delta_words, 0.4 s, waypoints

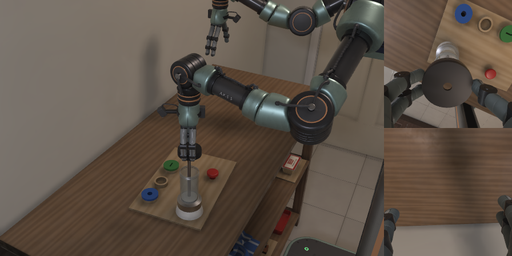R 104 621 1558, 0 100 0, -47 0 -88, 126, tips 0 -75 146, 12 74 147, -12 74 147. L -6 686 967, 0 100 0, 7 0 100, 59, tips 0 38 145, 12 -38 147, -12 -38 147. Base. Camera 928, 0 54 84, 100 0 0

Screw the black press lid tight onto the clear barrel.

R near 1 L down 16 near 1 tipaway 0 close 15t500478495i500518497m500518497 B500500500
